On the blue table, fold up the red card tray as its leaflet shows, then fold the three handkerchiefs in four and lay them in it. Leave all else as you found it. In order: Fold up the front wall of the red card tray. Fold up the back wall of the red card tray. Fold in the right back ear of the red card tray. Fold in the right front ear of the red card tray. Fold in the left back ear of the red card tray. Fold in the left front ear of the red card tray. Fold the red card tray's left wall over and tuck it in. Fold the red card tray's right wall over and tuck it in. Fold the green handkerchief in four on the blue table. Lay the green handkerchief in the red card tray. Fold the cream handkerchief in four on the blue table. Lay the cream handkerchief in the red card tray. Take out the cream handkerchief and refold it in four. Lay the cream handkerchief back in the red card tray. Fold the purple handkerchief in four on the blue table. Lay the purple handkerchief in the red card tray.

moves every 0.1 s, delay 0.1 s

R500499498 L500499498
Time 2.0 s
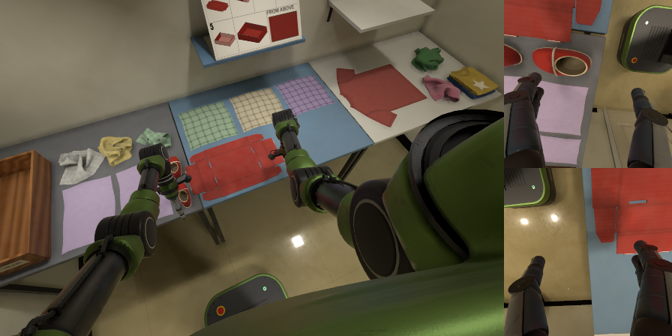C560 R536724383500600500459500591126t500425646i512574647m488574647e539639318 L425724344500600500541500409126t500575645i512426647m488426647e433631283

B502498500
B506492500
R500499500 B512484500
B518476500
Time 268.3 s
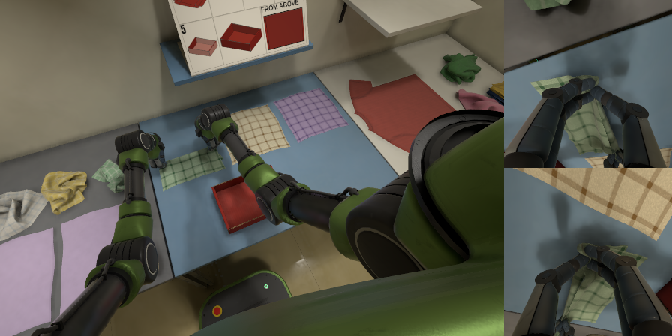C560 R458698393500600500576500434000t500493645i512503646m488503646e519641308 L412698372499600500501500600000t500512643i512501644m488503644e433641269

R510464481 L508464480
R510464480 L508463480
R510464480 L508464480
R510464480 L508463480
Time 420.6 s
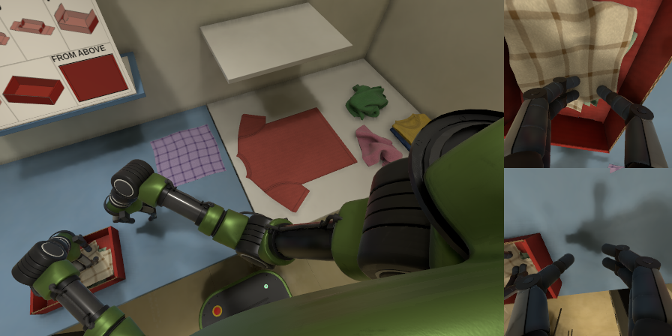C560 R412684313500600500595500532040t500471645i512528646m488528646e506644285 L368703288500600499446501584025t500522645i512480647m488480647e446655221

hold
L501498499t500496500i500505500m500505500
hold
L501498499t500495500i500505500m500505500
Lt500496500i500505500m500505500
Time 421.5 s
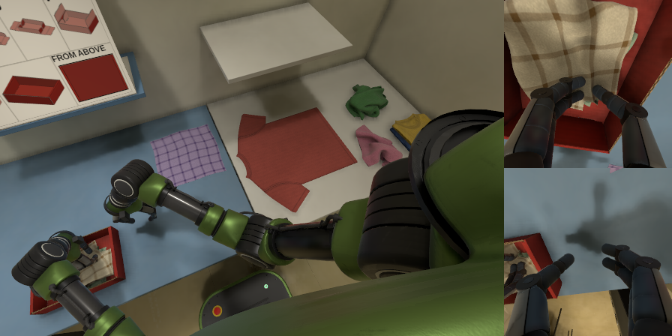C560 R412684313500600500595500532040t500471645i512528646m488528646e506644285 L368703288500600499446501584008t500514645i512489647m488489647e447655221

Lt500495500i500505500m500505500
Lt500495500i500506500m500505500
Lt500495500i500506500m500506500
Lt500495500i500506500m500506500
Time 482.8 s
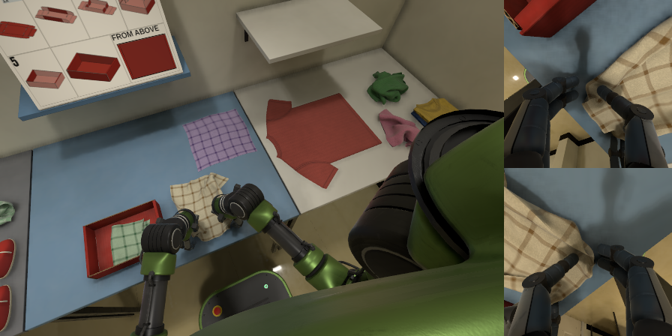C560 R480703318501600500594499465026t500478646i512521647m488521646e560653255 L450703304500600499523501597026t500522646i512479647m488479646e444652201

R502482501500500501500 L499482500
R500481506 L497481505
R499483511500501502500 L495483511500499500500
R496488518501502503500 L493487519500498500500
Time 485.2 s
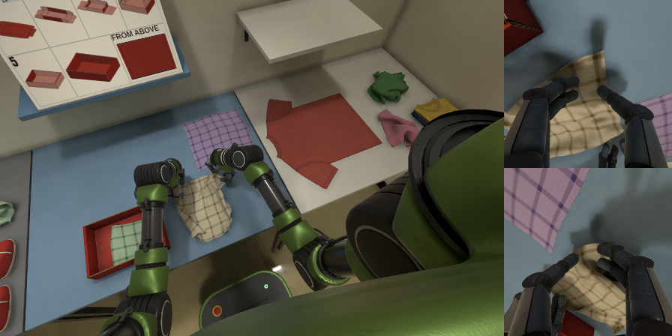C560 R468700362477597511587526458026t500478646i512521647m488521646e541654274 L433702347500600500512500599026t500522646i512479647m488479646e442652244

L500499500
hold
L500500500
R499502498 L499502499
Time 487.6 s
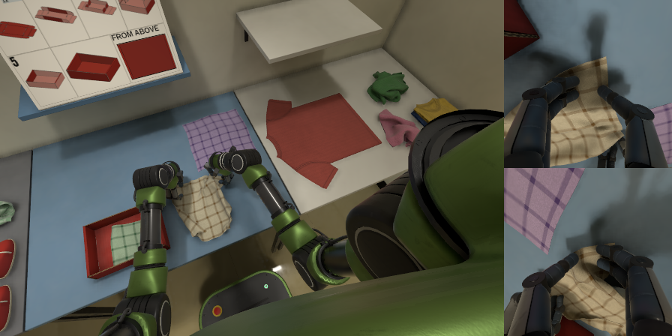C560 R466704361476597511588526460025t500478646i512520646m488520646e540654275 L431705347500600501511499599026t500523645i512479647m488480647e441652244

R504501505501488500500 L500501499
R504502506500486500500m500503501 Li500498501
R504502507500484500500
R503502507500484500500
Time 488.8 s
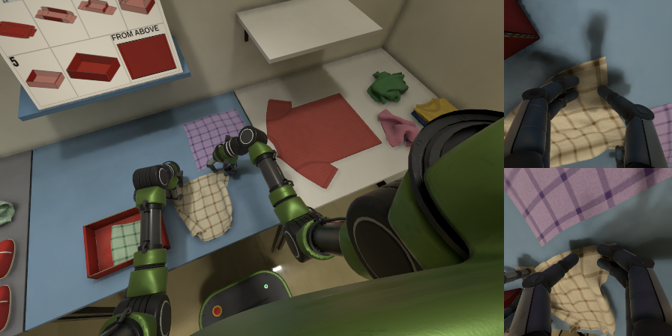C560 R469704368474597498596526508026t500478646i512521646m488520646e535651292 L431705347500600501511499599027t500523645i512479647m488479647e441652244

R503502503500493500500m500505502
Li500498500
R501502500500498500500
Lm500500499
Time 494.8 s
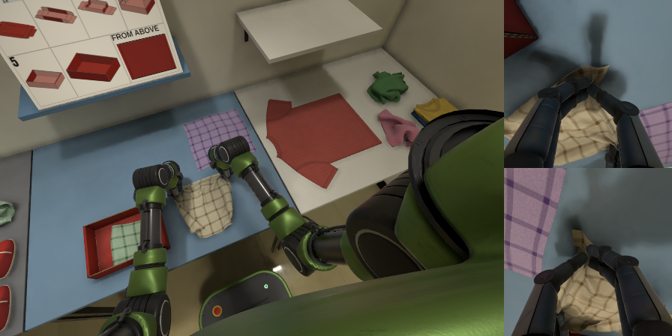C560 R472705365500600500580500440000t500491646i512506647m488506647e535653283 L431705348500600501511499599000t500507647i512495647m488494648e441652244

Rt500517491i500487493m500487493 Lt500481490i500513493m500514493
Rt500527485i500480489m500480489 Lt500472483i500520489m500521489
Rt500528483i500479488m500478487 Lt500471482i500521488m500521488
Rm500479489
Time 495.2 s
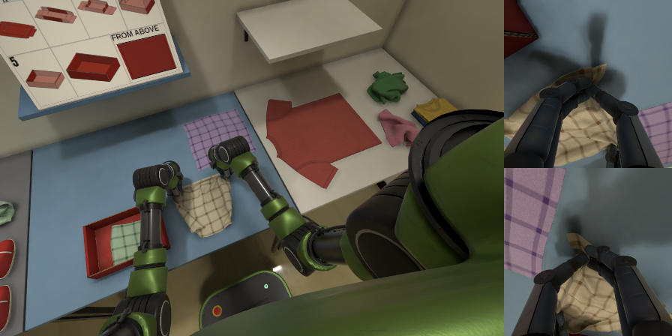C560 R472705365500600500580500440000t500492645i512503646m488504647e535653283 L431705348500600501511499599000t500505646i512497647m488497646e441652244

Rt500526485 Lm500520489
hold
hold
hold
R501503498
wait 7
R501500499 L499500498
R501496499 L500496498
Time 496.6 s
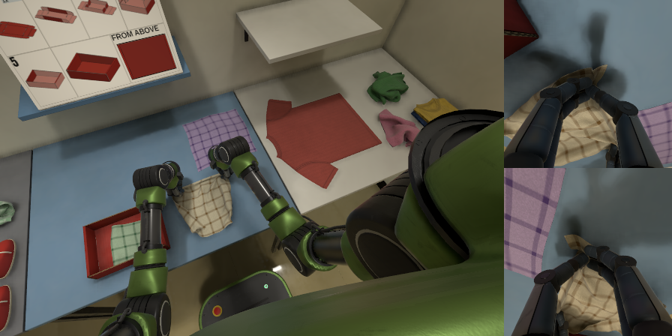C560 R472705365500600500580500440000t500492645i512503646m488504647e535653283 L431705347501600501511499599000t500505646i512497646m488498646e441652244

R501489499 L500489498
R501482499 L500483499
R500476500t500526485 L500476499499500500500
R500472500 L500472500t500479486i500518490
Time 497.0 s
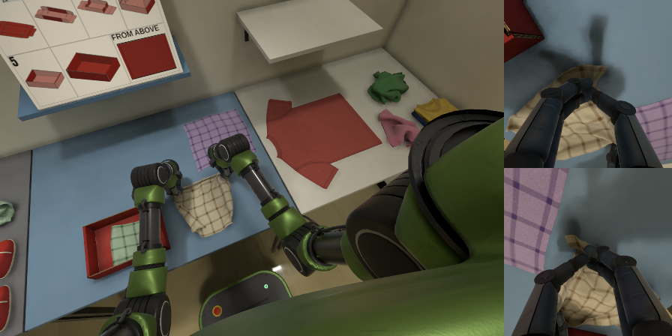C560 R472701364500600500580500440000t500493645i512503646m488504647e535653283 L431701347500600500511500599000t500500644i512499646m488499645e442652243

R499470501 L500470500
R499470502 L499470501
R498470502500499500500 L499470502
R498470502 L499470502500501501500
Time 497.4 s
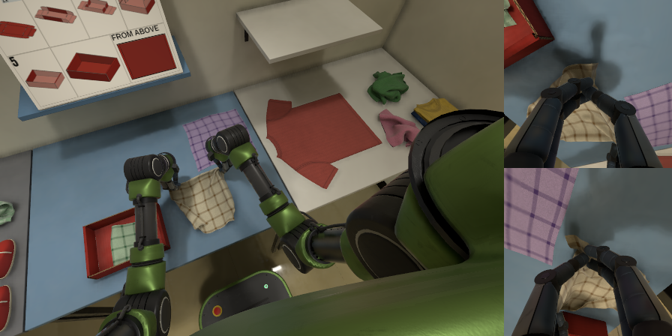C560 R472691365500600500580500440000t500493645i512503646m488504647e534653284 L431691347500600500511500599000t500500644i512499646m488500645e441652246

R499470502 L499471501
R499470502 L499470501
R499470502 L499470502
R498470502 L499470502
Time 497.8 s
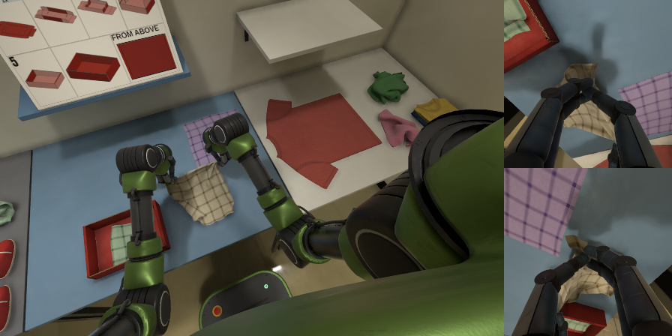C560 R471679366500600500581500441000t500493645i512503646m488504647e531651288 L430679348500600500512500599000t500500644i512499646m488500645e441651249

R498471502500499499500 L499470502
R498470502 L499470502499501500500
R499470502 L499470502
R498470503 L499471502
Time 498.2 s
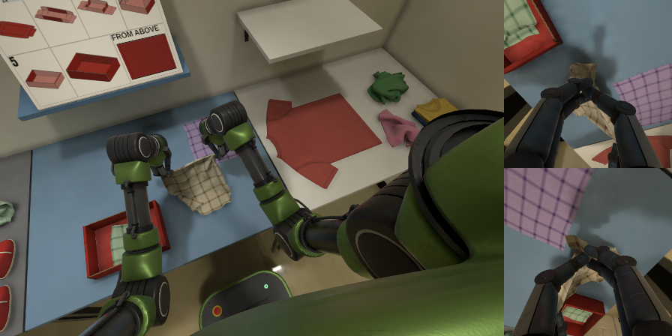C560 R470671367501600500581500442000t500493645i512503646m488504647e529650291 L430670349500600499513501599000t500500644i512499646m488500645e440650253

R498470504 L498470503
R498470505 L498471504
R498470505 L497471505
R497471505 L497471505
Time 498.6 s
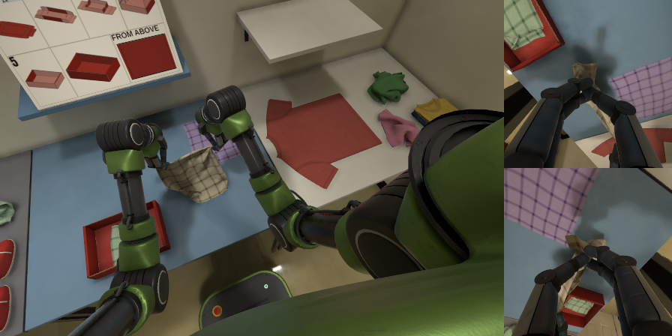C560 R470659369500600500581500442000t500493645i512503646m488504647e525648297 L429659351500600499513501599000t500500644i512499646m488500645e439647260

R497471505 L497470505
R497471505 L497471505
R497473505 L498473504
R498476504 L498476504
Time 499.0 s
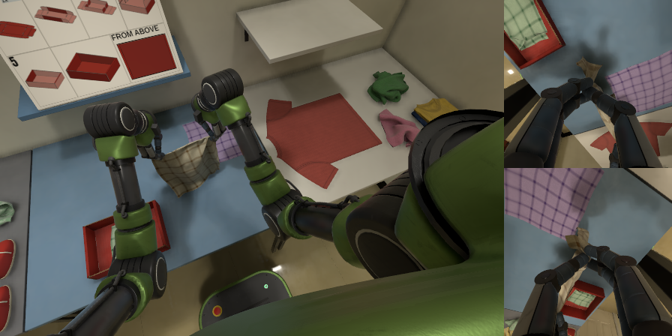C560 R468649371501600500581500442000t500493645i512503646m488504647e521644303 L428649353500600499513501599000t500500644i512499646m488500645e437643266

R498481503 L499481503
R499486502 L499486502
hold
R500496499
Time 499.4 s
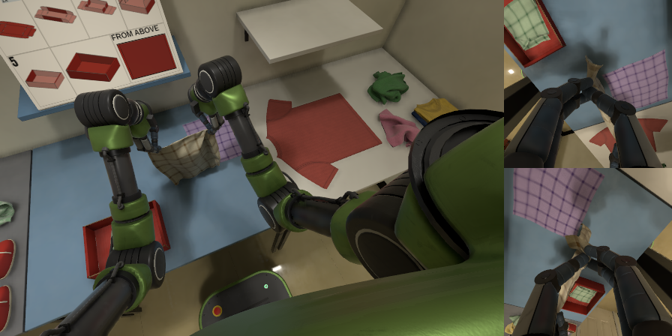C560 R468644372501600500581499442000t500493645i512503646m488504647e519642306 L428644354500600499513501599000t500500644i512499646m488500645e437641270

R500498499
hold
hold
hold
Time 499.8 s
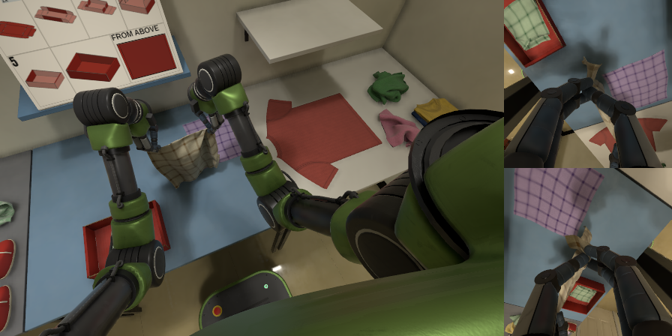C560 R468644372501600500581499442000t500493645i512503646m488504647e519642306 L428644354500600499513501599000t500500644i512499646m488500645e437641270

hold
hold
hold
hold
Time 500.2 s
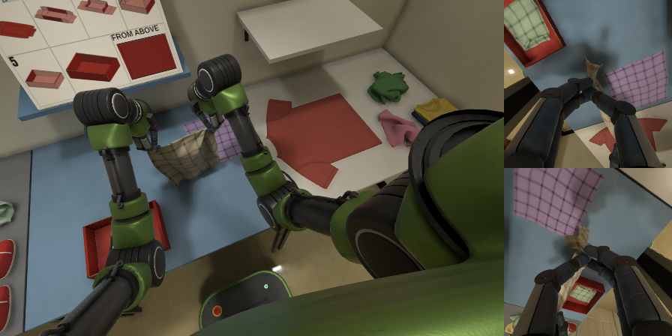C560 R468644372501600500581499442000t500493645i512503646m488504647e519642306 L428644354500600499513501599000t500500644i512499646m488500645e437641270

hold
hold
hold
hold
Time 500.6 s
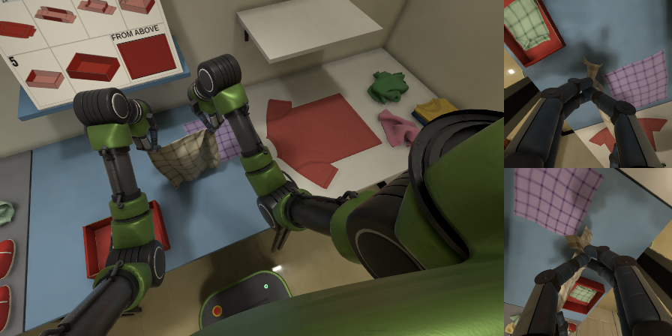C560 R468644372501600500581499442000t500493645i512503646m488504647e519642306 L428644354500600499513501599000t500500644i512499646m488500645e437641270

hold
hold
hold
hold
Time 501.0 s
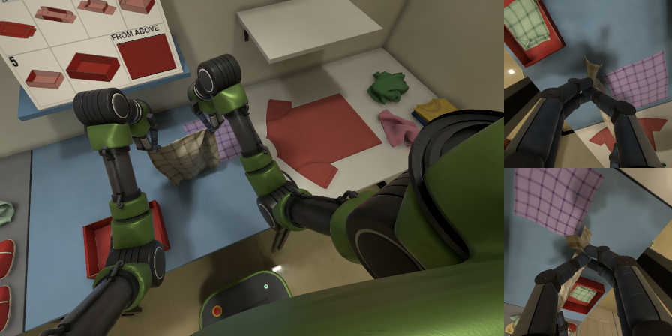C560 R468644372501600500581499442000t500493645i512503646m488504647e519642306 L428644354500600499513501599000t500500644i512499646m488500645e437641270

hold
hold
hold
hold
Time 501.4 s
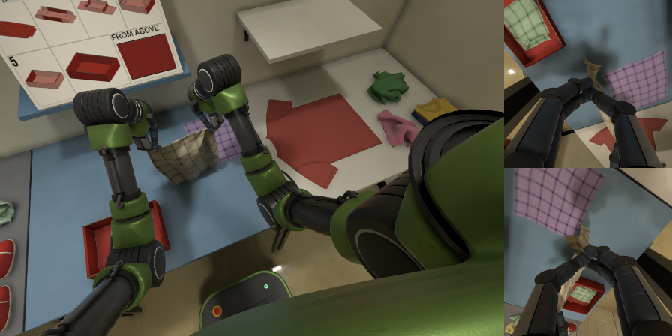C560 R468644372501600500581499442000t500493645i512503646m488504647e519642306 L428644354500600499513501599000t500500644i512499646m488500645e437641270

hold
R501501499 L500501498
R501504498 L501504498501500500500
R501508497500499501500 L501508497
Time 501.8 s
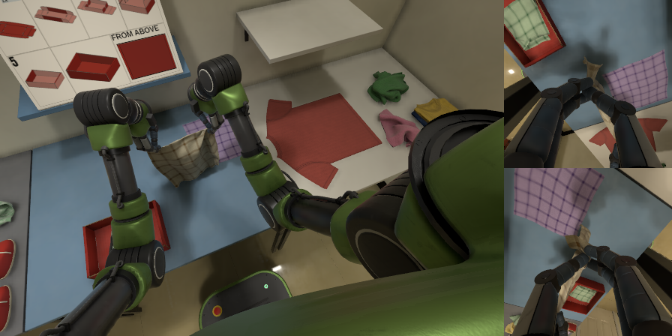C560 R468644372501600500581499442000t500493645i512503646m488504647e519642306 L428644354500600499513501599000t500500644i512499646m488500645e437641270

R501512496 L502511496
R502514495 L503513495501500499500
R504516493500499500500 L504515493
R504515491 L504515490
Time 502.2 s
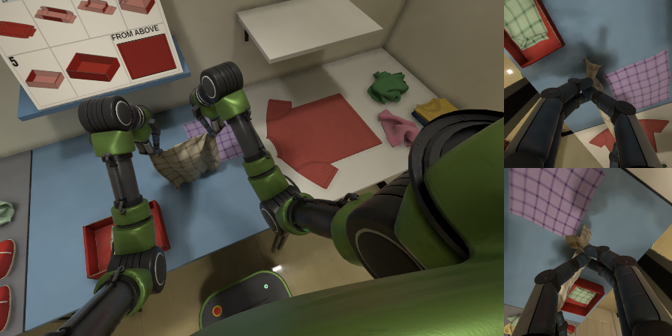C560 R468648371500600500582500443000t500493645i512503646m488504647e521644304 L428648353500600500513500599000t500500644i512499646m488500645e437643267

R505515488 L505514489501501500500
R506513487 L506514487
R506513486 L506513486
R506512486 L506513485
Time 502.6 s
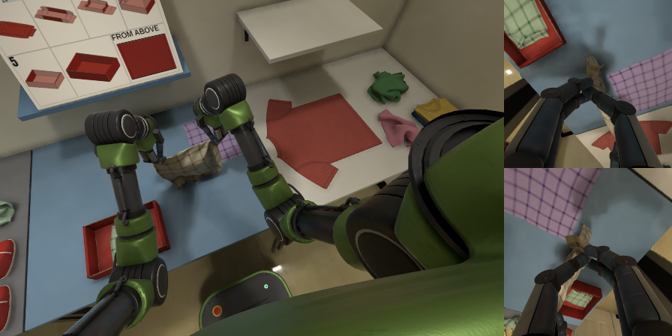C560 R470654367500600500582500443000t500493645i512503646m488504647e524647299 L430654349500600501514499599000t500500644i512499646m488500645e438646261

R507512485 L507512485500501500500
R507512485 L507512485
R507512485 L507512485
R507512484 L507511485500501500500
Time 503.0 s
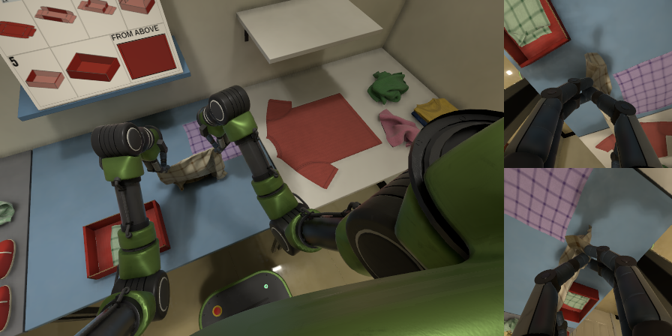C560 R472659362500600500582500443000t500493645i512503646m488504647e528650292 L432659344500600501515499599000t500500644i512499646m488500645e440649254

R507511484 L507511484
R507510484 L507510484500501500500
R507510484 L507511484
R507510484 L507511484500501500500
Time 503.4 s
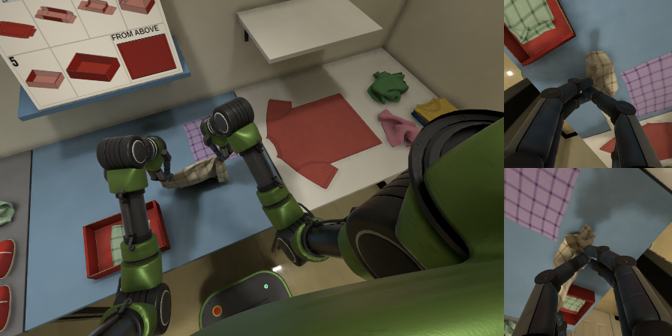C560 R474662358500600500582500443000t500493645i512503646m488504647e531651288 L434662339500600501516499599000t500500644i512499646m488500645e441651249

R507511484 L507510484500501500500
R507511484 L507510484
R507510484 L507510484500501500500
R507510484 L507511484
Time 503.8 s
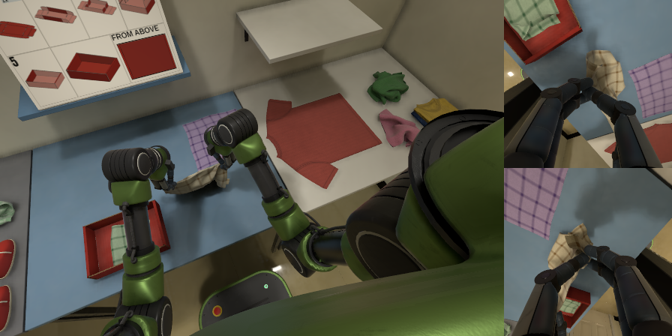C560 R477666352500600500582500443000t500493645i512503646m488504647e535653282 L437666334500600501517499599000t500500644i512499646m488500645e442653242

R507510484 L507511484500501500500
R507511484 L507510484500501500500
R507510484 L507510484
R508511484 L507510484500501500500
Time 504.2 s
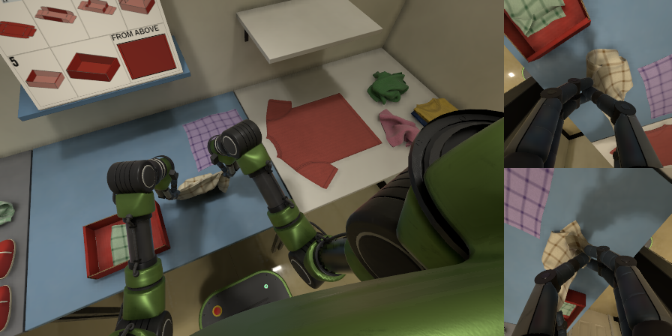C560 R479670347500600500582500443000t500493645i512503646m488504647e540654275 L439670328500600501518499598000t500500644i512499646m488500645e443654234

R508510484 L508511484500501500500
R507510484 L508511484500502500500
R507510484 L507511484
R507511484 L507510484
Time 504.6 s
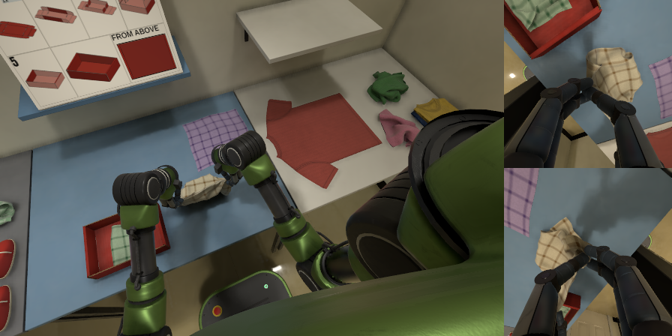C560 R482674341500600500582500443000t500493645i512503646m488504647e544655269 L442674323500600501520499598000t500500644i512499646m488500645e444655227

R507510484 L507510484500501500500
R508511484 L507510484
R507510484 L507510484500501500500
R507510485 L507510485
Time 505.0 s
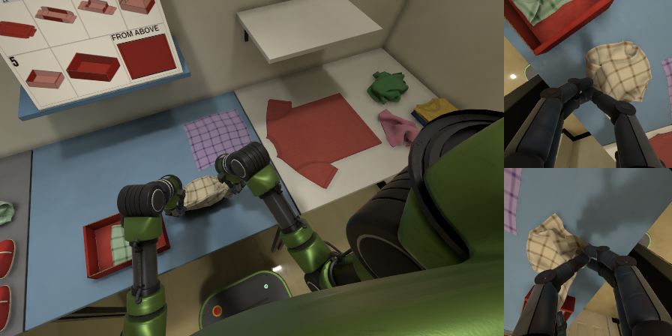C560 R484678336500600500582500443000t500493645i512503646m488504647e549655263 L444678318500600501521499598000t500500644i512499646m488500645e445655220

R506508486 L506509487500501500500
R504506490 L505506490
R503504492 L503504492
R502502496 L502502495
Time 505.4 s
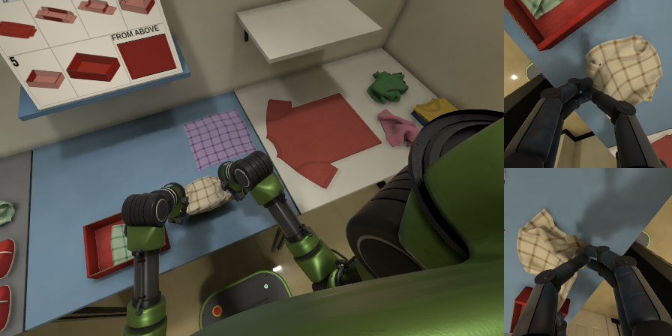C560 R486681332500600500582500443000t500493645i512503646m488504647e552654260 L446681314500600500522500598000t500500644i512499646m488500645e445655216

hold
hold
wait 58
R500496499 L500496500
R500492499 L500492500
